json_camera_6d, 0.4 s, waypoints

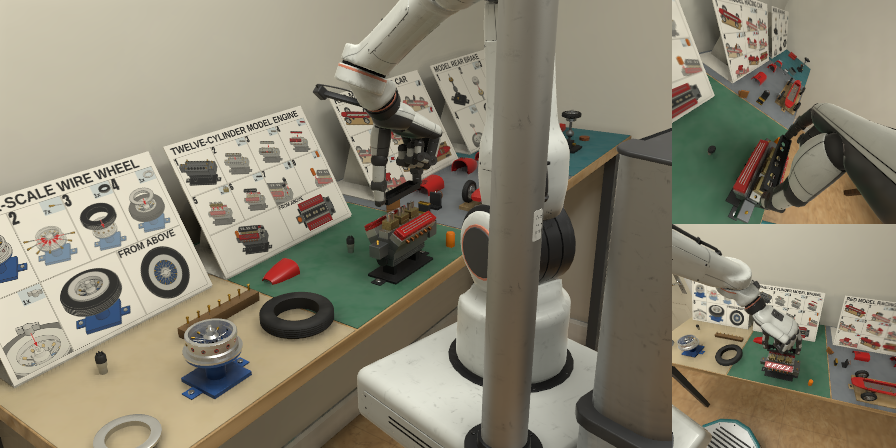R 127 -76 1377, 5 92 40, 63 -33 70, 76, tips 21 1 178, 21 132 179, 9 64 89, -14 60 80, -31 60 72. Base. Camera 641, -5 -92 -38
{"arm": {"position": [0.127, -0.076, 1.377], "rotation": [-0.775, -0.217, 0.593, 0.630, -0.334, 0.701], "gripper": 0.076, "thumb": [0.021, 0.001, 0.178], "index": [0.021, 0.132, 0.179], "middle": [0.009, 0.064, 0.089], "ring": [-0.014, 0.060, 0.080], "little": [-0.031, 0.060, 0.072]}, "base": [0.000, 0.000, 0.000]}

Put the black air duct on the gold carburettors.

{"arm": {"position": [0.130, -0.061, 1.380], "rotation": [-0.772, -0.202, 0.603, 0.633, -0.329, 0.701], "gripper": 0.060, "thumb": [0.022, 0.025, 0.178], "index": [0.022, 0.108, 0.180], "middle": [0.009, 0.064, 0.089], "ring": [-0.015, 0.060, 0.080], "little": [-0.031, 0.060, 0.072]}, "base": [0.000, 0.001, 0.000]}
